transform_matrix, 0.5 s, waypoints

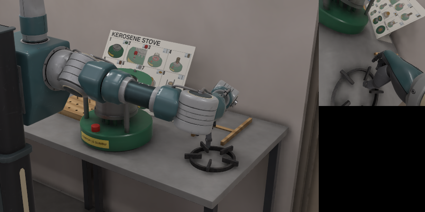R 457 -325 54, -1 0 -100, 57 82 -1, 49, tips 15 3 125, 15 90 126, 6 44 74, -10 40 66, -21 40 59. Base. Camera -864 -1085 840, 75 53 -40, 58 -81 1
matrix: -0.820 0.572 -0.009 0.457 0.572 0.820 -0.003 -0.325 0.006 -0.007 -1.000 0.054; gripper: 0.049; thumb: 0.015 0.003 0.125; index: 0.015 0.090 0.126; middle: 0.006 0.044 0.074; ring: -0.010 0.040 0.066; little: -0.021 0.040 0.059
base: 0.000 0.000 0.000

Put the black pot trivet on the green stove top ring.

matrix: -0.821 0.571 -0.009 0.463 0.571 0.821 -0.003 -0.331 0.006 -0.007 -1.000 0.025; middle: 0.006 0.044 0.075; ring: -0.010 0.040 0.067; little: -0.022 0.040 0.059
